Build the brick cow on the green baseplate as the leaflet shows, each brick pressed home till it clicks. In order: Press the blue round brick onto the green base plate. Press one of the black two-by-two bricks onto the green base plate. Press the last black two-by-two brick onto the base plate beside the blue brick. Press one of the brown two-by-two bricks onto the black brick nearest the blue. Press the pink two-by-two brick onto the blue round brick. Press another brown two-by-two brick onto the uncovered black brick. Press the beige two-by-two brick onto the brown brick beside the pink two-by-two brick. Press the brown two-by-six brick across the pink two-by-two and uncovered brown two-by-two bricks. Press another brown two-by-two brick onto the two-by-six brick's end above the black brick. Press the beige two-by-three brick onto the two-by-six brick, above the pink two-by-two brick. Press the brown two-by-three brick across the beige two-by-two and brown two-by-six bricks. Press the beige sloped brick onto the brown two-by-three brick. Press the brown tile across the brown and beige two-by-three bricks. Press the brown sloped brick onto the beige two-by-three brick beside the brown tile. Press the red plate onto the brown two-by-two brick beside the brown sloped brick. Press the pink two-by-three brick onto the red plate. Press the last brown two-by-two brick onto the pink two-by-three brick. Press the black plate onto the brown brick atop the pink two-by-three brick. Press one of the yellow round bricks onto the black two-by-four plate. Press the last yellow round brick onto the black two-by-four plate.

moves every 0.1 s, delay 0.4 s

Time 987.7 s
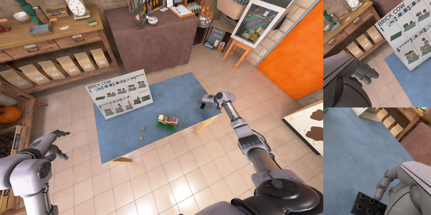C562 R583696357500600500420500560015t516525608i523565610m505544565r488541559l473538553e606633265 L386634269500600500539500408096t515512623i526395624m505394625r484394622l460398603e406636183 E477562

R455479476499495501500
R455478475498494501500
R456479476498494501500
R455478476499495501500
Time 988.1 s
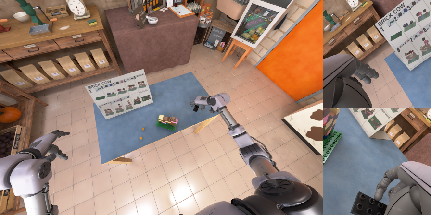C562 R564687346499600499416500555015t516525608i523565610m505545564r488542558l472539553e605637257 L386634269500600500539500408096t515512623i526395624m505394625r484394622l460398603e406636183 E477562

R455479476499495501500
R455479475499495501500
R457485477499496501500
R460494478499497501500
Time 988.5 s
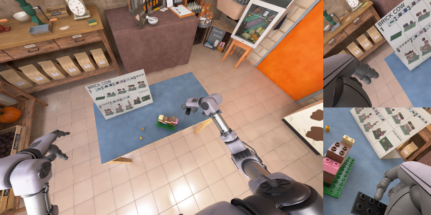C562 R545677336499600497412500548015t516525608i523565610m505545564r488542558l472539553e595644253 L386634269500600500539500408096t515512623i526395624m505394625r484394622l460398603e406636183 E477562

R470504483499498500500
R484512491
R494513497
R499508499
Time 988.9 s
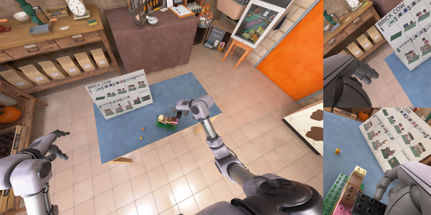C562 R527671326497600496410499543015t516525608i523565610m505545564r488542558l472539553e575651248 L386634269500600500539500408096t515512623i526395624m505394625r484394622l460398603e406636183 E477562

hold
hold
hold
R500503499501500501500
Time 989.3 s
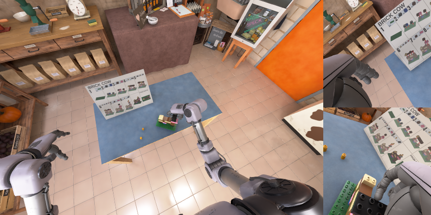C562 R522675323498600496409500542015t516525608i523565610m505545564r488542558l472539553e568653244 L386634269500600500539500408096t515512623i526395624m505394625r484394622l460398603e406636183 E477562

R500506497
R499506497
R499504499501500500500
R499501499
hold
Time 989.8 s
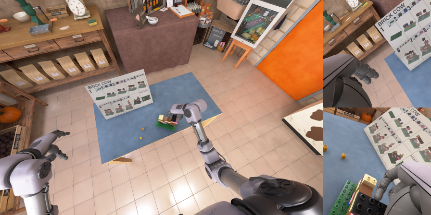C562 R522676323497600496409499542015t516525608i523565610m505545564r488542558l472539553e568653244 L386634269500600500539500408096t515512623i526395624m505394625r484394622l460398603e406636183 E477562

R502500500
R503500502
R501500502
R497500501
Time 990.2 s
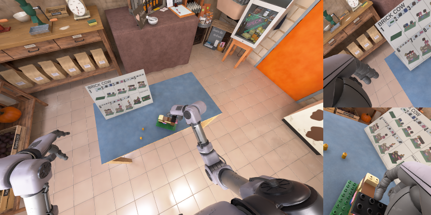C562 R522678322497600497409498542015t516525608i523565610m505545564r488542558l472539553e568653242 L386634269500600500539500408096t515512623i526395624m505394625r484394622l460398603e406636183 E477562

R497501499
R499501498
R502502498
R502502500
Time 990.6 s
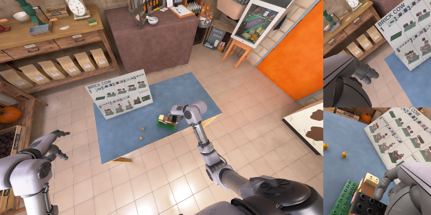C562 R523677323497600497409499542015t516525608i523565610m505545564r488542558l472539553e569653242 L386634269500600500539500408096t515512623i526395624m505394625r484394622l460398603e406636183 E477562

R501502500
hold
hold
Rt500507498i499490496m500500501
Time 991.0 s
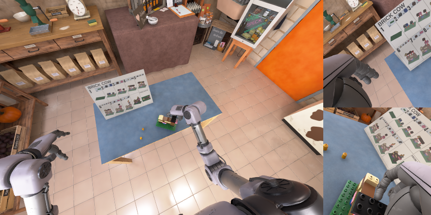C562 R522678322497600498409498542015t516525608i523565610m505545564r488542558l472539553e568653242 L386634269500600500539500408096t515512623i526395624m505394625r484394622l460398603e406636183 E477562

R501503500t501514495i499484492
R501504500t501519493i498480489r500501499l500500499
R501506499m500500499l500501499
R501509499t502520492
R502510499i498480488m500500498r500500499l500501499
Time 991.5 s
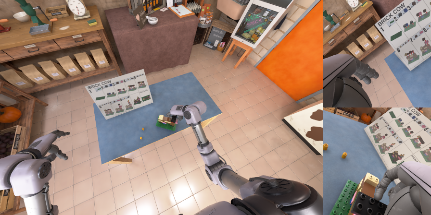C562 R522678322497600498409498542015t516525608i523565610m505545565r488542558l472539553e568653242 L386634269500600500539500408096t515512623i526395624m505394625r484394622l460398603e406636183 E477562

R502509498
hold
R501505499
R501502499
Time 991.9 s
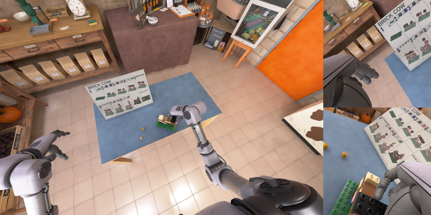C562 R522679322497600498409498542015t515525608i523566610m505545564r488543557l472540552e568653242 L386634269500600500539500408096t515512623i526395624m505394625r484394622l460398603e406636183 E477562

hold
hold
hold
R500501500t501511496i499489495
Rt500500499i500499500
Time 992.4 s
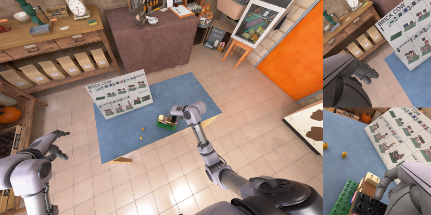C562 R522678322497600498409498542015t515525608i523565610m505545563r488542556l472540551e568653242 L386634269500600500539500408096t515512623i526395624m505394625r484394622l460398603e406636183 E477562

R500500500t500499500i500501500
hold
R501498500t500498500i500502500
R501496500t500497500i500504500m500500502r500499501l500499501
R500492500t501494500i501507500m500499506r500499505l500499504
R499488500i501507500r500498506l501497506
R499483500m500500506r500498506l501498506
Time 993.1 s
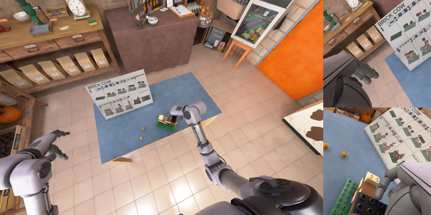C562 R522678322497600497409499542017t515524608i523566610m505545563r488542556l472540551e568653242 L386634269500600500539500408096t515512623i526395624m505394625r484394622l460398603e406636183 E477562

R500480500m500500506r500499505
R500480500501500499500r500500504l500500502
R500481500502500497500l500500502
R499488500502500498500l500500501
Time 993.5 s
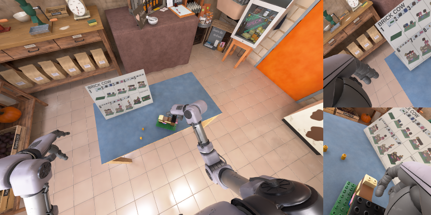C562 R522673322497600498409498542026t516518608i523574610m505544569r489540562l473538557e568653243 L386634269500600500539500408096t515512623i526395624m505394625r484394622l460398603e406636183 E477562

Rm500500501
hold
hold
hold
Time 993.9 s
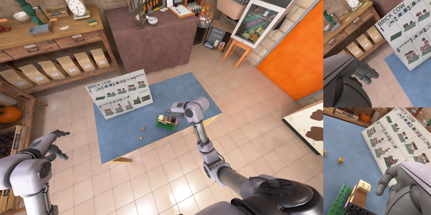C562 R522666322499600500409499542026t516518608i523574610m505544573r489540566l473537559e565653245 L386634269500600500539500408096t515512623i526395624m505394625r484394622l460398603e406636183 E477562

Rt500499504i500503505m500500504
Rt499491512i501513513m500504522
Rt499480515i502524515m500526543
Rt500475511i502523509m500552545
Rt500479504i502517502m500553529
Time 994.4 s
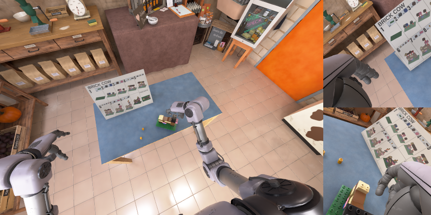C562 R522666322499600500409500542027t516518609i523575611m505544575r489540566l473537559e565653245 L386634269500600500539500408096t515512623i526395624m505394625r484394622l460398603e406636183 E477562

Rm500535509
Rt500495499m500519500
Ri500501500
hold
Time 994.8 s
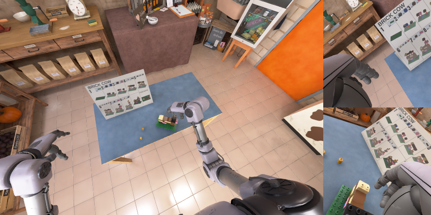C562 R522666322499600500409500542087t515493624i526602625m505587625r489540566l473537559e565653245 L386634269500600500539500408096t515512623i526395624m505394625r484394622l460398603e406636183 E477562

B500501501
B495507506
B485518516
B474529527
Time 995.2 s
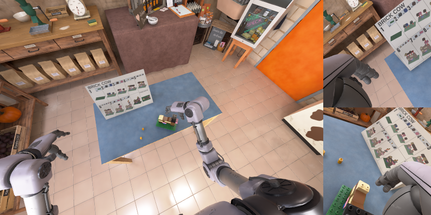C562 R522666322499600500409500542096t515488623i526606624m505606625r489540566l473537559e565653245 L386634269500600500539500408096t515512623i526395624m505394625r484394622l460398603e406636183 E477562

B466538535
B462542538
B463541538
B468536534
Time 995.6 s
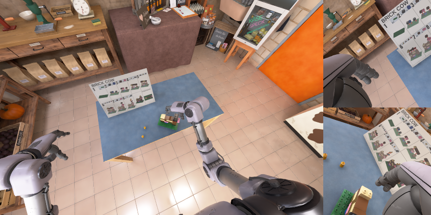C562 R512670322500600500409500541096t515488623i526605625m505606625r489540566l473537559e555656245 L376638267500600500540500408096t515512623i526395624m505394625r484394622l460398603e397640181 E477562

B477527525
B488514513
hold
hold
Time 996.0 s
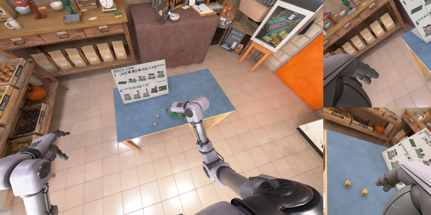C562 R515669317500600500408500540096t515488623i526605625m505606625r489540566l473537559e561656242 L381637260500600500542500409096t515512623i526395624m505394625r484394622l460398603e404639175 E477562

hold
hold
hold
hold
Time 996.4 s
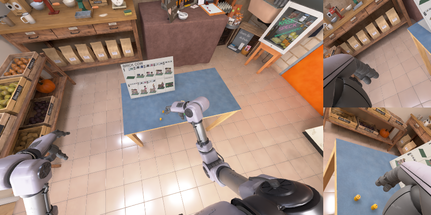C562 R523667323500600500409500542096t515488623i526605625m505606625r489540566l473537559e566654246 L387635270500600500539500408096t515512623i526395624m505394625r484394622l460398603e407637183 E477562

R500501501i500499500m500499500
R496506504t500503501i500496501m500496500
R492511509t500507501i499493500m500492500
R488519516500499500500t500510501i499493499m500490500
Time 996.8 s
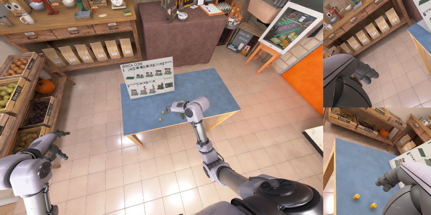C562 R523667323499600500409500542096t515488623i526605625m505606625r489540566l473537559e566654245 L387635269500600500539500408096t515512623i526395624m505394625r484394622l460398603e407637183 E477562

R484525522t500511500i499493499m500489500
R481531526500499500500t500511500i499493499m500489500
R479533528501499500500t500511500i499491500m500489500
R478534529501499500500t500511500i499490500m500489500
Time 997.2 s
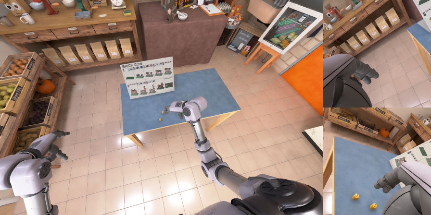C562 R520672326499600500409500542088t515494624i525596626m505599625r489540566l473537559e563653247 L387635269500600500539500408096t515512623i526395624m505394625r484394622l460398603e407637183 E477562

R478535529501498500500t500511500i499489500m500489500
R480532526t500511500i499489500m500489500
R484527522t500510500i499489500m500489500
R487521517t500510500i499489500m500489500
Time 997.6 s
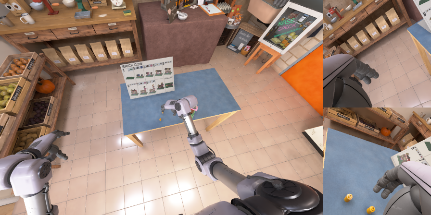C562 R512685337499600499408500540063t515508624i524586625m505585625r489540566l473537559e555651254 L387635269500600500539500408096t515512623i526395624m505394625r484394622l460398603e407637183 E477562

R490514512t500509500i500495500m500495500
R495506506t500502500i500495500m500495500
R499503502t500503500i500497500
Ri500499500m500498500
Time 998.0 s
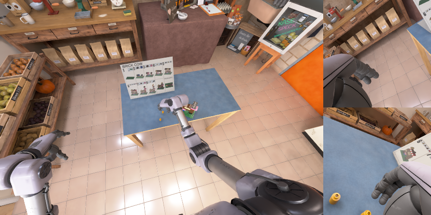C562 R505697347500600499408500539037t515520624i523572625m505572625r489540566l473537559e548647263 L387635269500600500539500408096t515512623i526395624m505394625r484394622l460398603e407637183 E477562

Rt501511498i500495499m500495499r500500498l500500499
Rt500502500i500499500m500499500r500500501l500500501
Rt500504499i500497499m500498499r500499500l500501500
Rt499497501i500501501m500502501r500500501l500500501
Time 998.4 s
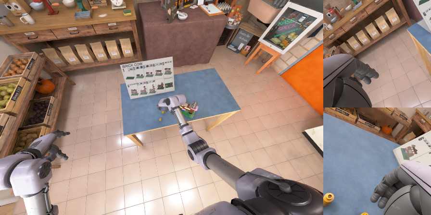C562 R503699348500600500408500539028t515525624i522568625m505567625r489540566l473537559e547646264 L387635269500600500539500408096t515512623i526395624m505394625r484394622l460398603e407637183 E477562

R501500501
hold
Rm500501500
hold
hold
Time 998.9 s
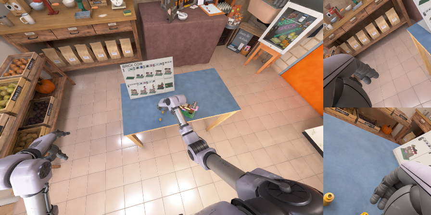C562 R504699348499600500408499539022t515529624i522566625m505565625r489540566l473538560e547646264 L387635269500600500539500408096t515512623i526395624m505394625r484394622l460398603e407637183 E477562

R500507500
R499513500500499500500
R499516499
R500514499
R500511499
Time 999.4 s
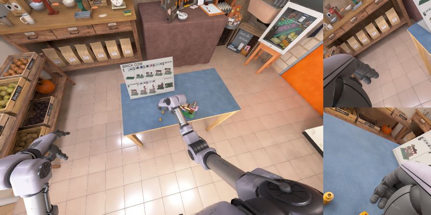C562 R504699349499600500408499539024t515527624i522566626m505567625r489540566l473538560e547646264 L387635269500600500539500408096t515512623i526395624m505394625r484394622l460398603e407637183 E477562

R500507500
hold
hold
hold
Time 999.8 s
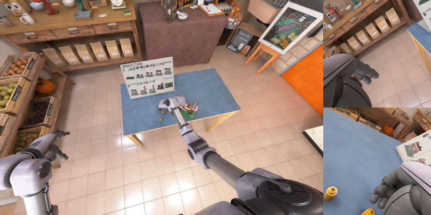C562 R504705348500600500408500538024t515527624i522566626m505567625r489540566l473538560e547645265 L387635269500600500539500408096t515512623i526395624m505394625r484394622l460398603e407637183 E477562

R500500498
R499500497
hold
hold
hold
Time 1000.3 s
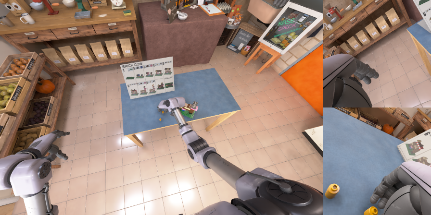C562 R504706349499600500408499538024t515527624i522566626m505567625r489540566l473538560e547645265 L387635269500600500539500408096t515512623i526395624m505394625r484394622l460398603e407637183 E477562

Rt500502500i500497500m500498500
Rt500506500i499493500m500495500
Rm500495500
Rt500505500i499493500m500495500
Rt500505500i499493500m500495500
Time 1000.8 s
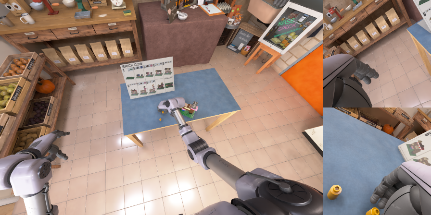C562 R503706348499600500408499538024t515527624i522566626m505567625r489540566l473538560e547646264 L387635269500600500539500408096t515512623i526395624m505394625r484394622l460398603e407637183 E477562

Rt500505500i499493499m500495500
Rt501500500i500498499m500494500
Rt501508498i499494498m500497499l500500499
Rt503521492i499488496m500492496r500500498l500500498
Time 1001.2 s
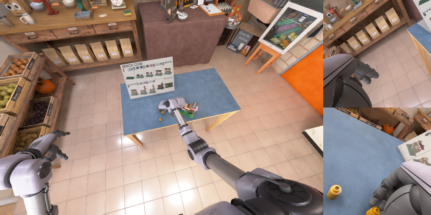C562 R503706348499600500408499538012t515533625i521559626m505561626r489540566l473538560e547646265 L387635269500600500539500408096t515512623i526395624m505394625r484394622l460398603e407637183 E477562

Rt504532486i499483494m500488493r500500497l500500497
R500499500t503526489i499486494m500490494
R501491500t503524490i499486494r500500497l500500497
R503480500500501500500m500489494r500500497
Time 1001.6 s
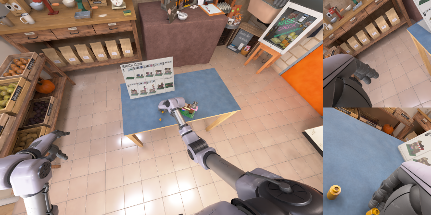C562 R503706348499600500408499538009t515533625i521556626m505558626r489540566l473538559e547646265 L387635269500600500539500408096t515512623i526395624m505394625r484394622l460398603e407637183 E477562

R509469501500505500500l500500498
R518461503500509501500r500500497l500500498
R531461504500514501500t503525490i499485494l500501498
R543465505500518501500t503528488i499483493m500487493r500501497l500501498
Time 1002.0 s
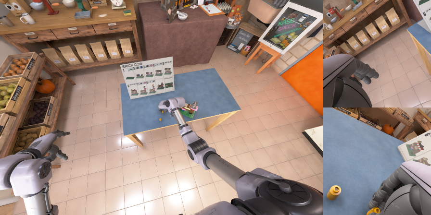C562 R504704348499600500408499538007t515536624i521556626m505558625r489540562l473538556e547646264 L387635269500600500539500408096t515512623i526395624m505394625r484394622l460398603e407637183 E477562

R551471505500522501500t504531486i498482492m500485492l500501498
R553476506501524501500t504532485i498481492r500501498l500501498
R553478506501525501500r500501498
R554478506501525501500l500501499
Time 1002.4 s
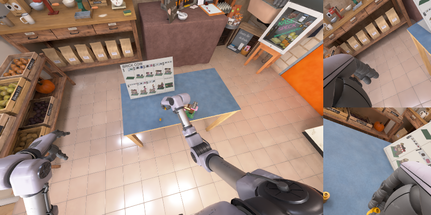C562 R513688349498600501415498552006t515536624i521556626m505558625r489540559l473538554e556649260 L387635269500600500539500408096t515512623i526395624m505394625r484394622l460398603e407637183 E477562

R554477506501524501500
R552478506501522501500
R549482506501518501500
R544488505501513500500
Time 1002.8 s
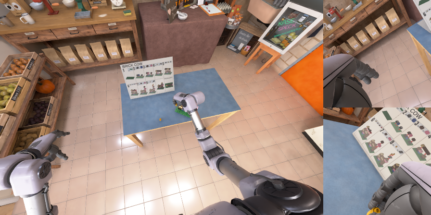C562 R535678351497600503438496578006t514536624i521555626m505558625r488542556l472539551e575650256 L387635269500600500539500408096t515512623i526395624m505394625r484394622l460398603e407637183 E477562

R533497504501507500500
R520505502500503500500
R508507501t507532484m500484491r500501500l500501500
R502503500
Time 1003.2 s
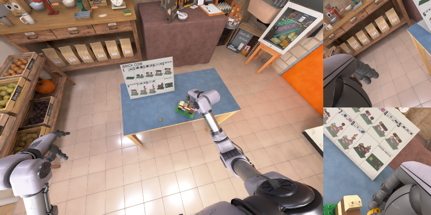C562 R556670354497600505463494593006t513536624i521555626m505558625r488542556l472540551e595645256 L387635269500600500539500408096t515512623i526395624m505394625r484394622l460398603e407637183 E477562

hold
hold
R499501499501500501500
R499502498
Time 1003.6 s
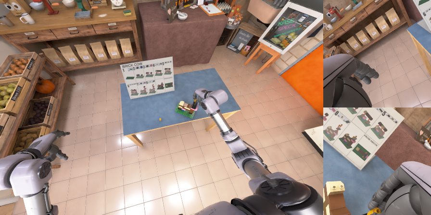C562 R564671355497600505467494594006t513536624i521555626m505558625r488542556l472540551e600643255 L387635269500600500539500408096t515512623i526395624m505394625r484394622l460398603e407637183 E477562

R499503497500500501500
R499503498500500501500
R499503499
R500503500
